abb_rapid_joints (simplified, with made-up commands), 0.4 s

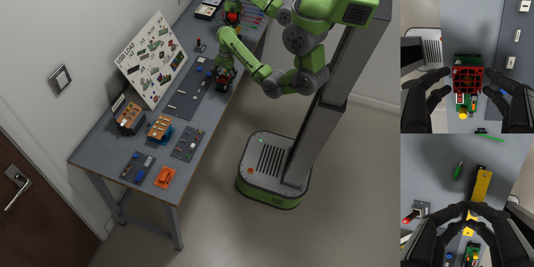R joints 13 -24 87 47 124 143 -82, 468 -287 985, 0 0 -100, -97 -22 0, 0, tips 18 -7 146, 18 6 146, -18 5 146, -18 -8 146. L joints -25 -25 58 78 122 145 -33, 395 51 915, 0 0 -100, 100 -1 0, 58, tips 18 37 146, 18 -37 147, -18 -37 147, -18 36 147. Torso joints 777. Base. Camera 87 1127 1997, 22 -54 -81, -93 -37 -1
T_ROB_R: MoveAbsJ [13.0,-23.9,87.4,46.6,124.1,142.6,-81.7], v10, fine, tool0;
T_ROB_R: g_MoveTo 0.0;
T_ROB_R: Set_thumb [18.5,-7.2,145.9];
T_ROB_R: Set_index [18.4,5.8,146.2];
T_ROB_R: Set_middle [-18.4,5.5,146.0];
T_ROB_R: Set_ring [-18.4,-7.5,146.0];
T_ROB_L: MoveAbsJ [-25.1,-25.5,58.5,78.4,121.9,145.3,-33.4], v10, fine, tool0;
T_ROB_L: g_MoveTo 57.5;
T_ROB_L: Set_thumb [18.2,36.7,146.5];
T_ROB_L: Set_index [18.4,-36.8,146.7];
T_ROB_L: Set_middle [-18.4,-36.7,146.8];
T_ROB_L: Set_ring [-18.4,36.4,146.5];
Set_torso [776.6];
Set_base [0.0,0.0,0.0];

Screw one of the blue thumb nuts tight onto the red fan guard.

T_ROB_R: Set_thumb [18.5,-4.5,144.8];
T_ROB_R: Set_index [18.4,3.0,145.2];
T_ROB_R: Set_middle [-18.4,2.1,144.4];
T_ROB_R: Set_ring [-18.4,-3.7,144.1];
T_ROB_L: MoveAbsJ [-25.1,-27.1,64.9,75.9,117.6,150.6,-37.7], v80, fine, tool0;
T_ROB_L: Set_thumb [18.2,36.9,146.5];
T_ROB_L: Set_index [18.4,-36.4,146.8];
T_ROB_L: Set_middle [-18.4,-36.3,146.9];
T_ROB_L: Set_ring [-18.4,36.1,146.6];
Set_base [0.1,0.0,0.0];
